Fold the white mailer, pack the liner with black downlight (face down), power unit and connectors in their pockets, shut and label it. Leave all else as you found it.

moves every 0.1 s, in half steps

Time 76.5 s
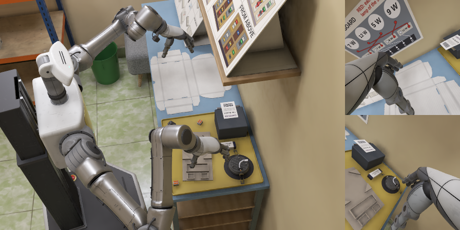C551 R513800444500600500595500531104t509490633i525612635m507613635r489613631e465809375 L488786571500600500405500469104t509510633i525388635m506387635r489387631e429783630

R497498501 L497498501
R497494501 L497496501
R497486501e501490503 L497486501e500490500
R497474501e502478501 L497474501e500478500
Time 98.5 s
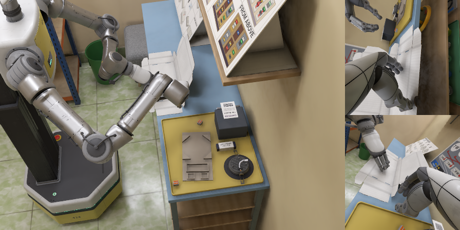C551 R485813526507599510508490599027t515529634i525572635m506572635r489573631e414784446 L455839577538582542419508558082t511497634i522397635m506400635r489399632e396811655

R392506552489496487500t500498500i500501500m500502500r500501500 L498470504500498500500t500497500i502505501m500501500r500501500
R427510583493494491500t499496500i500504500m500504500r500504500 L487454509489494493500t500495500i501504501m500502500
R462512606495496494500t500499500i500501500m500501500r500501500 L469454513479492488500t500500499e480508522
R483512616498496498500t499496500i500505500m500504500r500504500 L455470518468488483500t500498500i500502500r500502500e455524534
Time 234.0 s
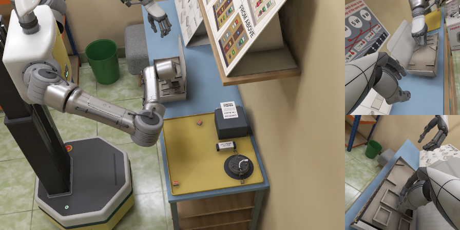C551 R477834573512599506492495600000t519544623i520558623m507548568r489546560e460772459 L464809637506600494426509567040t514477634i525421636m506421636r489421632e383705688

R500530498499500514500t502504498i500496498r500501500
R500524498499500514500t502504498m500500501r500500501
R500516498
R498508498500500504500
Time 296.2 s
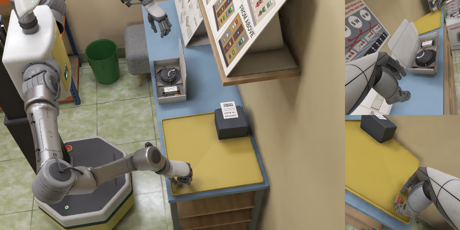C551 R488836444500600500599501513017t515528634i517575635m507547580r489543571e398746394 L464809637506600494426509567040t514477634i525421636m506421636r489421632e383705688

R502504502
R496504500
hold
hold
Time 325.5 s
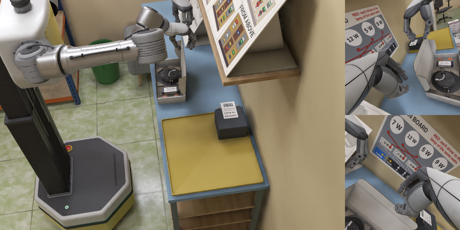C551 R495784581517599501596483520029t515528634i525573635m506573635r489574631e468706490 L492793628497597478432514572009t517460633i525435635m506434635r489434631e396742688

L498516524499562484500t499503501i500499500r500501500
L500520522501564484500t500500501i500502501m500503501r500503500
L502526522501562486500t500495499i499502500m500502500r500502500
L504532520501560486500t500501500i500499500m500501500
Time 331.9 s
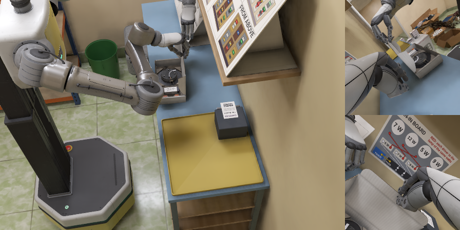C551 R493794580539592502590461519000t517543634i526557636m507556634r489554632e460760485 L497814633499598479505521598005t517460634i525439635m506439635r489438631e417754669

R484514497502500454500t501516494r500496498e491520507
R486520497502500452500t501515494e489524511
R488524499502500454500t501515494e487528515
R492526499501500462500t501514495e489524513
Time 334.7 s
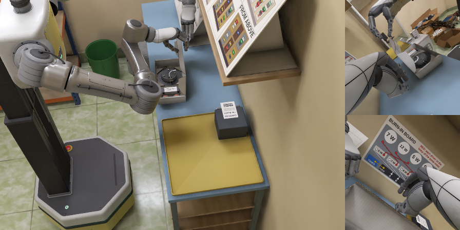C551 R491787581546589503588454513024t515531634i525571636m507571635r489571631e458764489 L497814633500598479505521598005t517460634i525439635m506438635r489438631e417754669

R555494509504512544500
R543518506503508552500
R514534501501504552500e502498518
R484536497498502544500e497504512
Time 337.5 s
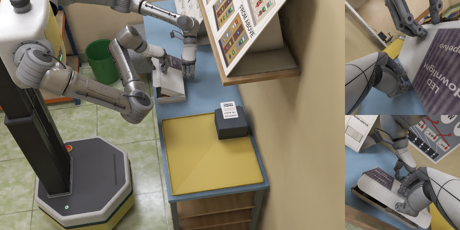C551 R464814581500600500600500507023t515531634i525570636m506570636r489571631e447781492 L497834585499598479505521598005t517460634i525439635m506438635r489438631e423770651

hold
hold
hold
R494502499500500478500t499497500i500504500m500504499r500504500
R490504499502500454500t500498500i500502500m500502499r500502500
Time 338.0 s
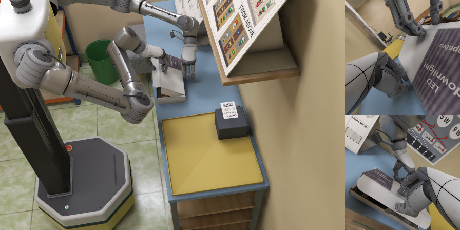C551 R464814581510599500599490507027t515529634i525572636m507572635r489573631e447781492 L497834585499598479505521598005t517460634i525439635m506438635r489438631e423770651

R488510499502500438500t499497500i500503500m500503500r500503500e497504510
R492514499502500436500i500501500r500501500e497502514
R496514498503500447500e497504514 L498498498
R498514498503500464500t500502500i500499500r500499500
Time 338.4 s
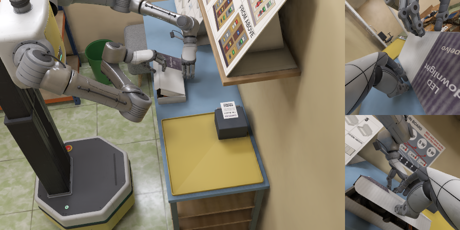C551 R464816581545589503589454506032t514525634i525573636m507574635r489574631e446782495 L497834585499598479505521598005t517460634i525439635m506438635r489438631e423770651

R498512498502500474500m500499500
R498510498502500476500t501504500e484516505
R498510498502500474500t501506499i500498500e476528500 Li500500501
R498512496500500474500t501510498i499496499m500498499r500499500e470534499
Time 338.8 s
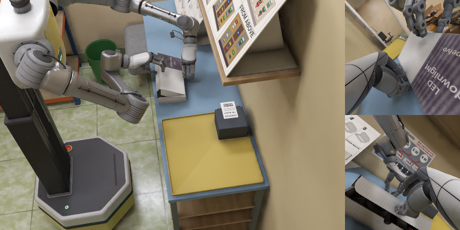C551 R464817581561579505579439505031t514525635i525572636m507573635r489573631e443785496 L497834585499598479505521598005t517460634i525439635m506438635r489438631e423770651

R498514496500500474500t501515497i499493498m499496499e468536497
R498518496502500474500t501513497r500499500e466534497
R494524497502500478500t501515496i499494498m500496499e468530499 Li500499500
R490526497501500484500t500505499i500498500m500499500r500494500e472526499
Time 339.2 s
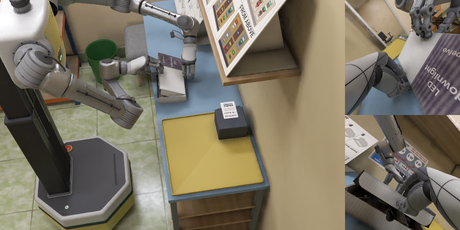C551 R463821581574567505567426505013t517538632i524566634m506568634r489572631e436792495 L497834585499598479505521598004t517460634i524440635m506438635r489438631e423770651

R490526499500500496500t499499501i500501501m500501501e476524496
R490524497501500508500t499498501e475524490 Li501498500
R494520497500500518500t499499500e472524484
R498514496498500524500t500502500i500497500m500498500r500498500e472522480 Li501497500
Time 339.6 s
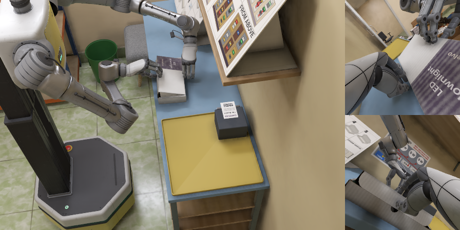C551 R462825581569572505572431505017t516536633i524569635m506570635r489567631e431797494 L497834586499598479505521598005t517460634i525440635m506438635r489438631e423770651

R498512496500500522500i500496499r500499500e481516486
R498516496499500516500t500502500m500497499
R500516496499500510500t499501500 Li501497501
Rt499501500r500497499
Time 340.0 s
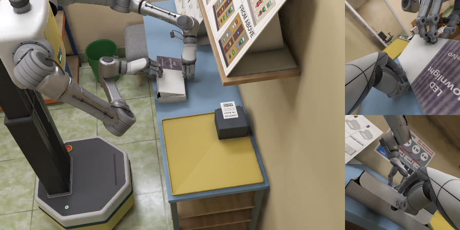C551 R461825581563578504578437505017t517538633i525570635m506572636r489569632e429799492 L497834586499598479505521598005t517460634i525440635m506438635r489438631e423770651

Rt499500500r500497499 Li501496502
Rt499500500r500498499
R500516498t499500500
Rt499500500
Rt499500500r500499500
Rt499500500
Rt499500500
Li501496501
Rt499500499
Rt499501499
Rt499500500
Rt499500500
Rt499500500
Rt499500500
Rt499500500 Li502496501
Rt499500500
Rt499500500
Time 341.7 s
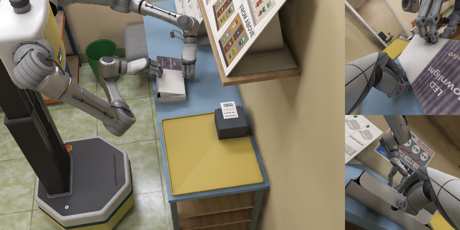C551 R461825581563578504577437505017t517538633i525571635m506573635r489569632e429799492 L497834586499598479505521598005t517460634i525439635m506438635r489438631e423770651

Rt499500500
Rt499500500
Rt499501500
Rt499501500 Li501495501
Rt499500500
Rt499500500
Rt499500500 Li501495501
Rt499500500
Rt499500500
Rt499500500
Rt499500500
Rt499500500 Li501496502
Rt499500500
Rt499500500
Rt499500500
Rt499500500
Rt499500500
Rt499500500 Li500496500
hold
Rt499501500
Rt499501500 Li501496501
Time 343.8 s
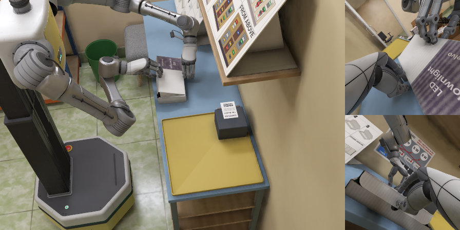C551 R461825581563578504577437505017t517538633i525571635m506573635r489569632e429799492 L497834586499598479505521598005t517460634i524438635m506438635r489438631e423770651

Rt499500500
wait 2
Rt499500499
Rt499501499 Li502497501
Rt499500500
Rt499500500
Rt499500500
Rt499500500
Rt499500500
Rt499500500
Rt499500500 Li501497502
Rt499500500
Rt499500500 Li500498501
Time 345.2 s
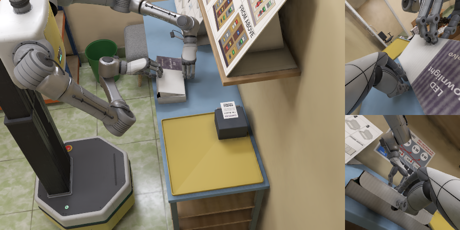C551 R461825581563578504577437505018t517538633i525571635m506573635r489569632e429799492 L497834585499598479505521598005t517460634i525438636m506438635r489438631e423770651

Rt499500500
Rt499501500
Rt499501500
Rt499500500
Rt499500500 Li501498500
Rt499500500
Rt499500500
Rt499500500
Rt499500500
Rt499500500
Rt499500500
Rt499500500
Rt499500500
Rt499500500
Rt499500500
Rt499500500
Rt499500500
hold
Rt499501500
Rt499501500
Rt499500499
Rt499500499
R504510498t499500500i500494499
R508498499498500502500t499497501i500496500m500496500
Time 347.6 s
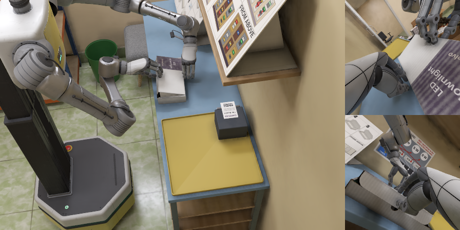C551 R461825581563578504578437505017t517538632i525571635m506573635r489569632e429799492 L497834585499598479505521598005t517460634i525439635m506438635r489438631e423770651

R512488501500500496500t499494502i500499500m500498500r500501500
R512490501501500488500t499494501i500502500r500503500e492506501
R510498499500500480500r500502500e482512500
R508504497502500476500i500501500e482512502 Li500499500
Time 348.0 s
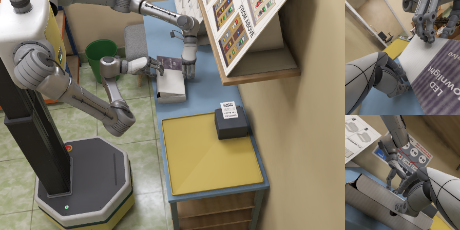C551 R463823581567574504574433505024t515529634i525569635m506570635r489570632e427801492 L497834586499598479505521598005t517460634i525438636m506438635r489438631e423770651

R508506497502500476500e486510501
Rt501504500e490506501
hold
Rt501505500
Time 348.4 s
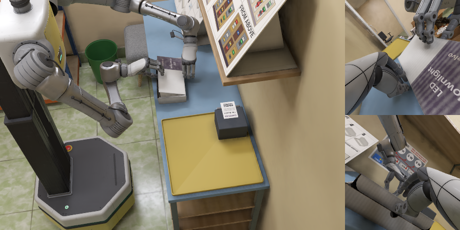C551 R464824581575566505566425504026t515528635i525570635m506570635r489571632e425802492 L497834586499598479505521598005t517460634i524439635m506438635r489438631e423770651

Rt501506500
Rt501506499 Li501498501
Rt501506499
hold
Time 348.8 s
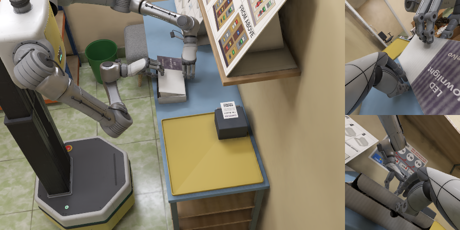C551 R464824581575566505566425504023t515531634i525570635m506570635r489571632e425802492 L497834586499598479505521598005t517460634i524439635m506438635r489438631e423770651

hold
hold
R502506498500500500500t500503499r500497500 Li502498500
R500512498500500504500t501506498i500497499m500498499r500494500
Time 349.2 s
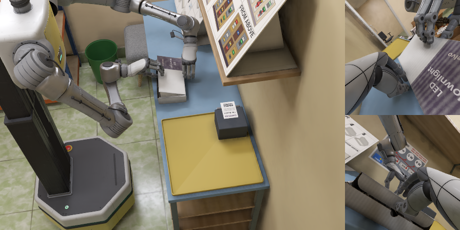C551 R464824581575566505566425504022t515532634i525570635m506570635r489570632e425802492 L497834586499598479505521598005t517460634i525439635m506438635r489438631e423770651

R498512498501500506500t501507498i500496499
R498510498499500506500t500506499 Li501498501
R498506498499500512500t500504500
R498504498500500522500t500503500
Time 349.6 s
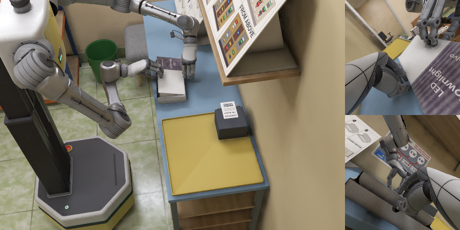C551 R463827581569572504572431505016t516535633i525567635m506568634r489565632e424803492 L497834585499598479505521598005t517460634i525439635m506438635r489438631e423770651

R496502498498500526500t500504499
R496504496498500526500t500504499
R498502498499500516500t500504499e504498500 Li500498501
Rt500506499m500498500r500499499
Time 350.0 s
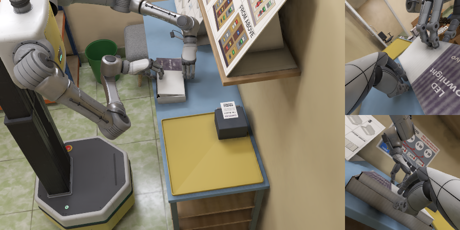C551 R462828581558581503581442506018t516534634i525568635m506569635r489565632e423803491 L497834586499598479505521598005t517460634i525438636m506438635r489438631e423770651

Rr500498499
Li500499500
R500500498500502504500t500504499r500500501
R502500498500502522500t500501500i500499500m500499500r500501500
R502502498499502538500t500500499i500501500m500500499 Li500499500
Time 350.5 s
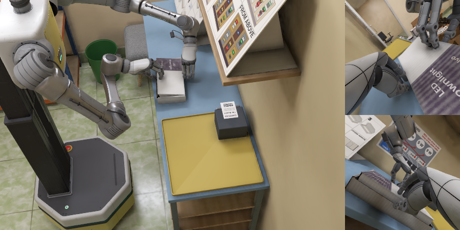C551 R462828581556583503583444505017t516535634i525567635m506569635r489564631e423803491 L497834585499598479505521598005t517460634i525438636m506438635r489438631e423770651

R496510498501500528500t500499500m500501500
R490516499t500498500i500502500m500501500r500501500
R492516499500500498500m500501500r500502500e500500498 Li501500500
R496512498t499496500i500503500m500502500r500503500 L500492500
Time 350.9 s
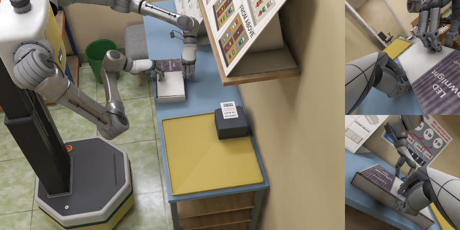C551 R461831581542591502591458505020t516533634i525569635m506571635r489566631e421804491 L496834585499598479505521598005t517460634i525438636m506438635r489438631e423770651

Rt499496500i500504500m500504500r500504500 L511466505500502500500
R500500498i500505500m500505500 L517436514t500502500i500499500m500499500r500499500e521462508
R502478496r500502500 L501418534502498500500
R502452496t500499500 L471416553506490499500i499499500m500498500r500498500
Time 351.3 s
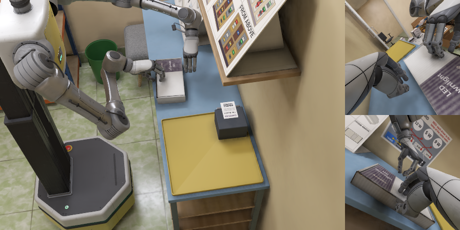C551 R461830581543590502590457505029t515530634i525573634m506576635r489569631e422804491 L498823589499598480505520598007t517461634i525437636m506438635r489437631e424764655

R501432492t500498500m500499500r500505500e520486500 L438430568508482501500t499503500i499497500m500496500r500496500
R505430486i500500501r500505500e526482498 L418448574508476501500t500502500i500498500m500498500r500498500
R510440481t500498501e524484494 L414460574508474501500t499504500i500495500m500496500r500496500
R510454483i500500501m500499501e518488494 L420464570510476503500t500502500i500498500m500499500r500499500
